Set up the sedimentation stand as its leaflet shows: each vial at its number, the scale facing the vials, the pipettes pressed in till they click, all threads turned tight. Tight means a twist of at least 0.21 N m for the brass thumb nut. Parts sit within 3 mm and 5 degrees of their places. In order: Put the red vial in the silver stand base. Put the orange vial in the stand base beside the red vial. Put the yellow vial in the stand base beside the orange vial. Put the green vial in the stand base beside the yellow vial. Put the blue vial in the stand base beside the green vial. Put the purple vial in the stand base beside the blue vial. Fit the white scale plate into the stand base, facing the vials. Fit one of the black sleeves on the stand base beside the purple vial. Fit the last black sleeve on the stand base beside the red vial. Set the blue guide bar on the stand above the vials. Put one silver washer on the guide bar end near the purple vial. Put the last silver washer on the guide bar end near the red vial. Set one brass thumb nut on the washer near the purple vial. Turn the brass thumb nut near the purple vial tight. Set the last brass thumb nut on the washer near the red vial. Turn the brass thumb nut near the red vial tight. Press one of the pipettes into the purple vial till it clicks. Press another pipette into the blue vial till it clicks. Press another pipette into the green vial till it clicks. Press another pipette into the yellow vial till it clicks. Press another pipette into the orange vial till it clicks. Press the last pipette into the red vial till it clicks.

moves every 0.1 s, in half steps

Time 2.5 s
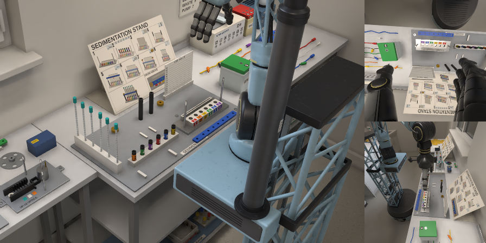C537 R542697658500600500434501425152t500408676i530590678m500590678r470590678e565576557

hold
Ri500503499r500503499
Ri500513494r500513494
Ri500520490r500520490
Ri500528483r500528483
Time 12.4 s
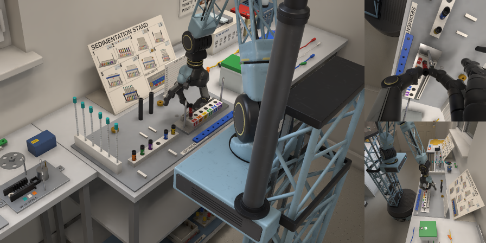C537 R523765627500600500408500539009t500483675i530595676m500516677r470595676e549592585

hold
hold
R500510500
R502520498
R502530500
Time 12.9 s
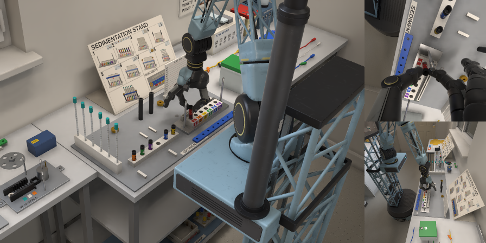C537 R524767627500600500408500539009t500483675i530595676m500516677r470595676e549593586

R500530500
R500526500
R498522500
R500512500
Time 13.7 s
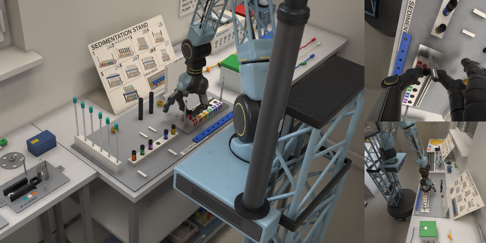C537 R523773627500600500408500539009t500483675i530595676m500516678r470595676e546597590

Rt500499500m500501500
R500498500500498500500
R500498500500498500500t500499500
R500496500t500499500m500500499
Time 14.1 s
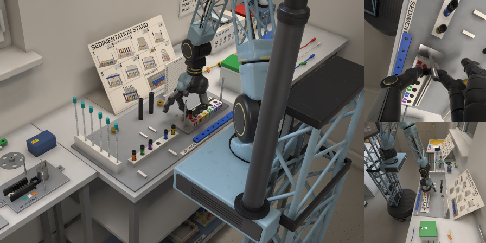C537 R524772627500600500407500538013t500482676i530595676m500518678r470595676e546596590

R500484500500498500500t500497500m500502500
R500466500t500492500i500510495m500507500r500510495
R498438498t500491500i500519489m500508500r500519489
R496414494i500520488m500505500r500520488
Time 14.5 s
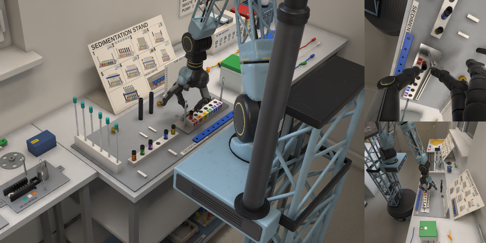C537 R523764627500600501407500537027t500474676i530608669m500525678r470608669e549592585

R489408487498502500500i500518488r500518488
R479418475496502502500t500499500i500511492r500511492
R464442460494502502500i500508494r500508494
R451464447492504502500
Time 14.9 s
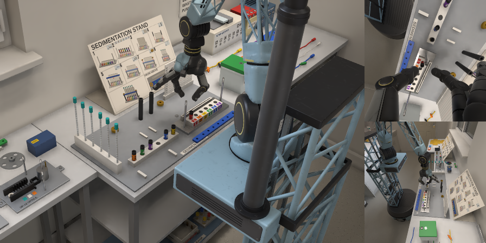C537 R518749621499600498408500539029t500472676i530623659m500525678r470623659e553583571

R438488430490506503500
R427506422490508505500i500501499r500501499
R425522416490506505500
R425530418490506505500
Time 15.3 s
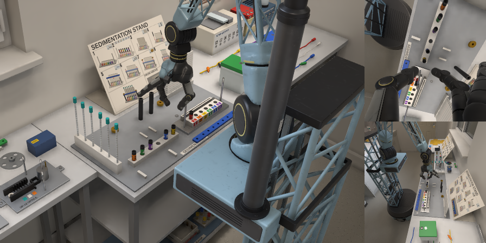C537 R504750605497600493410500543029t500472676i530624657m500525678r470624657e548582568

R427534418488506505500
R427534418488508507500
R429536418490508507500
R429536420492506506500
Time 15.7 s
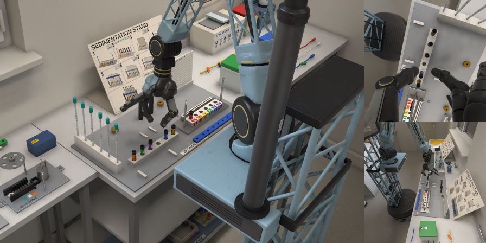C537 R489758588493599486412500547029t500472676i530625657m500525678r470625657e539585571

R429534420490506507500
R432532426490506507500
R440526435492506504500
R451522445494504504500
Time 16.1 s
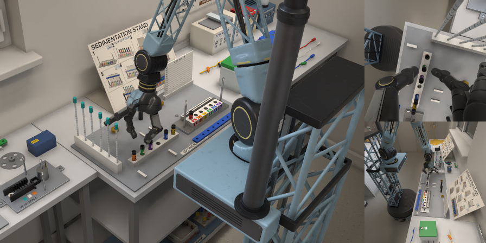C537 R476764574490598481414501551029t500472676i530625657m500525678r470625657e529590575

R466518460496504504500
R479518475
R489524489498502502500
R496530496
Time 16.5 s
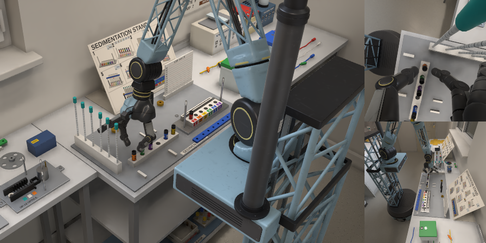C537 R472768569488597480415500552029t500472676i530625657m500525678r470625657e524593577

R500524500
R500512502
hold
hold
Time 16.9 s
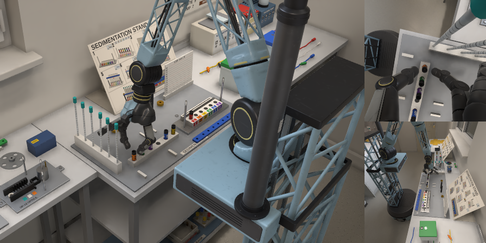C537 R472771569487597480415500552029t500472676i530625657m500525678r470625657e522596580

hold
R500512500t500503500m500498500
R502524500t500505500m500496500
R500528500t500505500
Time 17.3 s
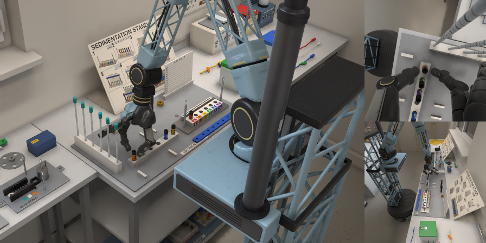C537 R472774569487597479415500552024t500475676i530625657m500523678r470625657e521598581

R500522500t500505500m500496500
Rt500505500m500496500
R500506500t500505500m500496500
Rt500505500m500496500
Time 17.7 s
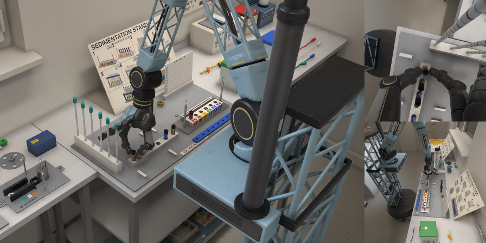C537 R472776569487597479415500552014t500481676i530625657m500518678r470625657e519600583

R500500500t500505500m500496500
Rt500501500m500499500
Rt500504498i500498502m500493497r500498502
Rt500508496i500493506m500487494r500493506
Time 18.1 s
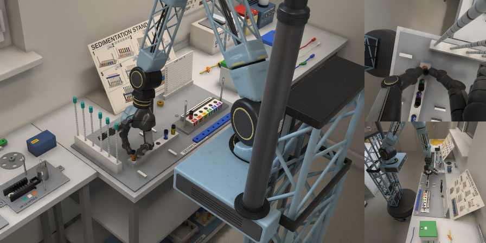C537 R472776569487597480415500552011t500483676i530624658m500517677r470624658e519600583

Rt500511495m500483493
Rt500510496i500492506r500492506
R500492500i500492506r500492506
R500480500i500492506r500492506
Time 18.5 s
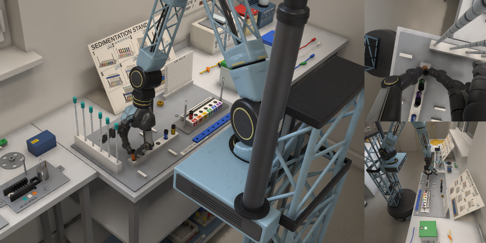C537 R472775569487597480415500552009t500483675i530614666m500516677r470614666e519600583

R502460504i500492505r500492505
R505440510i500492505r500492505
R508428528500498500500i500492505r500492505
R517426551i500492505r500492505
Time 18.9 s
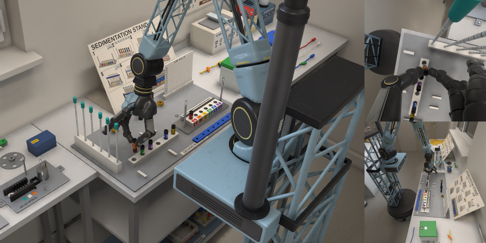C537 R473763572487597480414500552009t500483675i530604672m500516677r470604672e527592576

R526434573498496500500e576470490
R535444586498496500500
R541452592498494500500
R548460593
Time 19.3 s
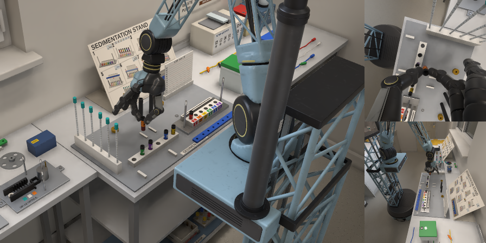C537 R480752590488597479413500549009t500483675i530600675m500516677r470600675e541587575

R554468593500496500500
R562474593500496500500
R567478588500494500500
R573484584500494500500
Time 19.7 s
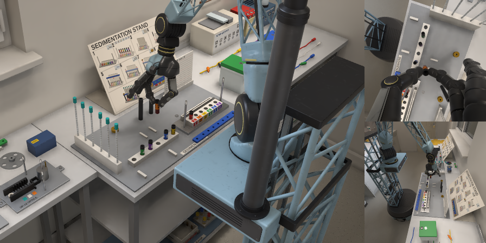C537 R493746608488597478411500546009t500483675i530599675m500516677r470599675e551586577

R577492580500494498500
R580500573502494498500
R586508569
R592516565502496500500
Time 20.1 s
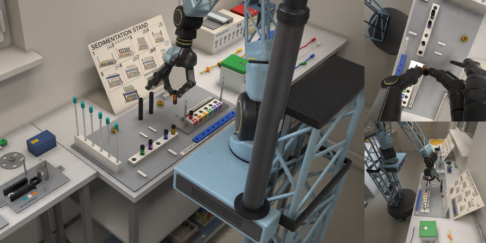C537 R510747623490597478410500543009t500483675i530599675m500516677r470599675e559588581

R591528557500496500500
R587542549500496500500
R574552538500496498500
R556558527
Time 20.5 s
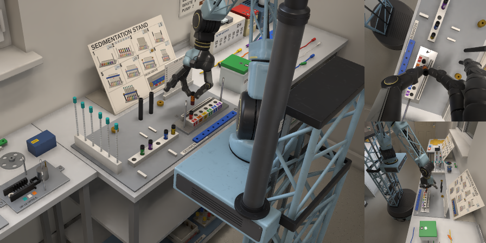C537 R526755633490597477408500540009t500483675i530599675m500516677r470599675e568594589

R533556514
R512548505
R502532500
R500516500e505510512
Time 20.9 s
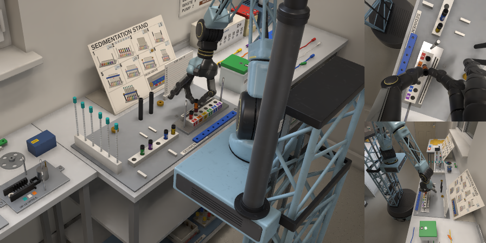C537 R529764634491597477408500540009t500483675i530599675m500516677r470599675e569600596

R500504500
hold
hold
hold
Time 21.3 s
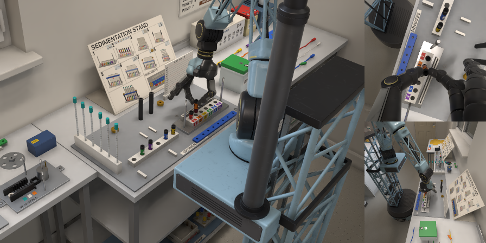C537 R529764634491597478408500540009t500483675i530599675m500516677r470599675e569600597

hold
R500508498
R500516498
R500522498
R500524500
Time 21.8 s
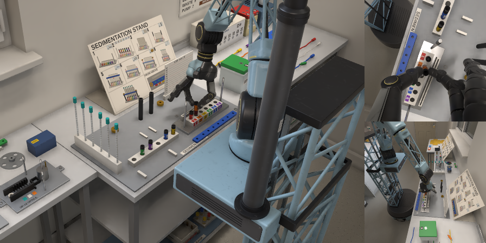C537 R529767634491597478408500540009t500483675i530599675m500516677r470599675e569602598

R500526500
R500524500
R500520500
R498514500
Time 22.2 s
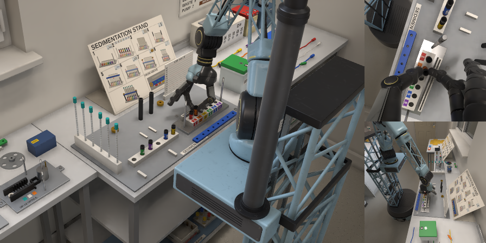C537 R529772634491597477408500540009t500483675i530599675m500516677r470599675e569605601

R498508500
hold
hold
hold
R500500500500498500500t500505498m500492497
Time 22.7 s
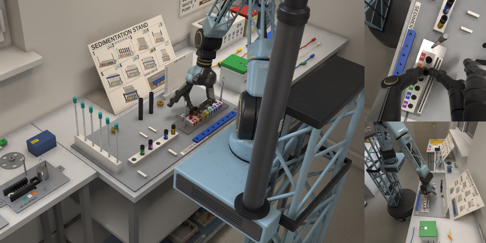C537 R529773634491597478408500540009t500483675i530599675m500516677r470599675e568606602

Rt500499500m500499500
R500498500500498500500m500501500
R500498500500498500500
R500498500500496500500t500499500m500501500
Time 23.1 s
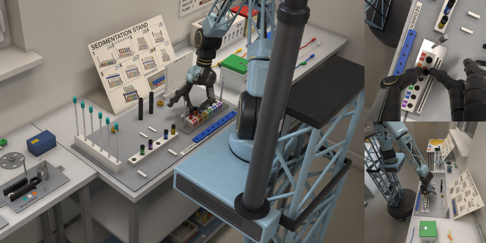C537 R529773634491597477408500538013t500482675i530599675m500518677r470599675e568606602

R500496500
R500484500t500494500i500502499m500505500r500502499
R500468498t500491500i500513492m500507500r500513492
R496442494502500500500i500514491r500514491
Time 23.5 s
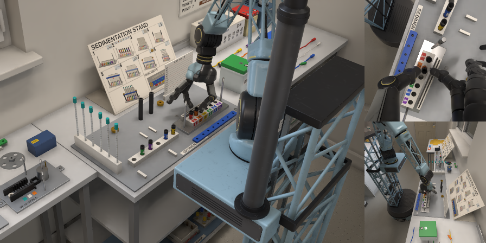C537 R529768634491597478407500537024t500476676i530606671m500523678r470606671e569604600

R489420489504502500500i500513491r500513491
R476410473506504498500i500512491r500512491
R463418458510508495500i500511491r500511491
R446440439514510493500i500508493r500508493
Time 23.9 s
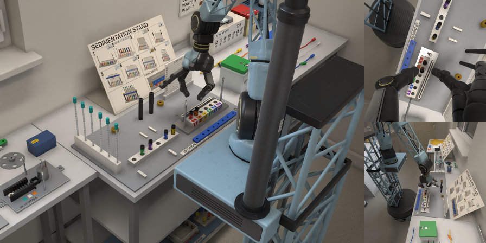C537 R524752628492598484409500541029t500472676i530621660m500525678r470621660e566591585

R438460430516512491500i500505496r500505496
R436490428516512491500e442466439
R440514433514512491500i500501499r500501499e454486469
R451544443512510491500e458508506
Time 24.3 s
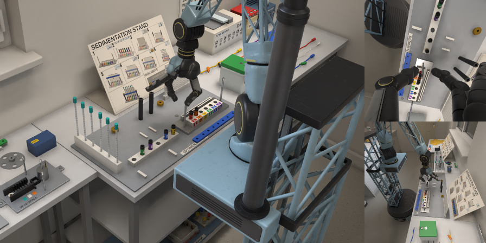C537 R511751614498600495413500549030t500472676i530624658m500525678r470624658e554583572

R457564452512508493500e452524533
R470576468508506496500i500504497r500504497e445534545
R485576481
R494562492i500503497r500503497
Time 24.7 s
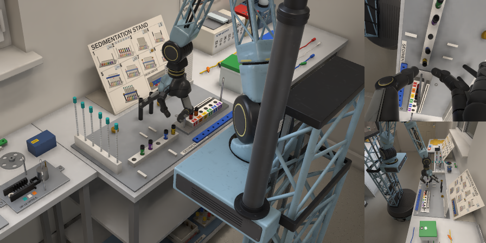C537 R506766608500600499414501552030t500472676i530625657m500525678r470625657e544589580

R498546498
R500526502502500500500
R502512500
hold
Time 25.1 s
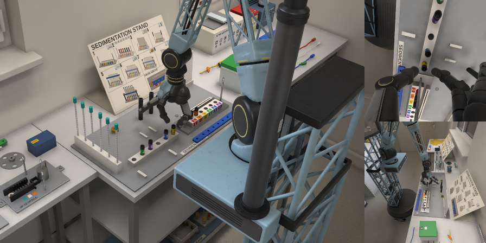C537 R506771608500600500414500552030t500472676i530625656m500525678r470625656e538593584

hold
hold
R500512500t500501500
R502524498t500504500m500496500
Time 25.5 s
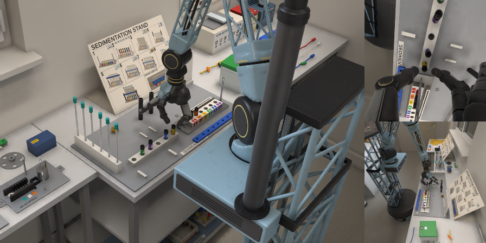C537 R506772608500600500414500552029t500473676i530625656m500525678r470625656e538594584

R502528498
R502522500t500504500
Rt500504500m500496500
R500504500t500504500m500496500
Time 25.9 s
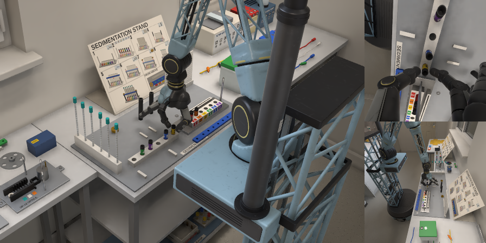C537 R506776608500600500414500552019t500477675i530625656m500520678r470625656e534597586

Rt500504500m500496500
Rt500504500m500496500
Rt500504500m500496500
Rt500504500m500496500
